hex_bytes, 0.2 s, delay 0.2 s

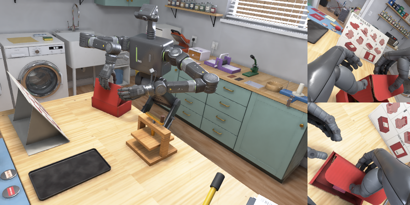R -205 563 1277, 18 94 30, -48 35 -80, 44, tips 15 15 124, 21 73 125, 4 74 125, -13 71 121, -28 72 110. L -132 555 1206, -82 31 47, 52 7 85, 36, tips 15 -19 124, 21 -69 125, 4 -70 125, -13 -70 122, -27 -72 110. Base. Camera 1522, 4 46 89, 100 -10 0

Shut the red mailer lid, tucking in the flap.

7FC7BD84470E8037FCB378008008008008008008008008008008008008008008007D08666D880C8017FCAD2800800800800800800800800800800800800800800800800800800
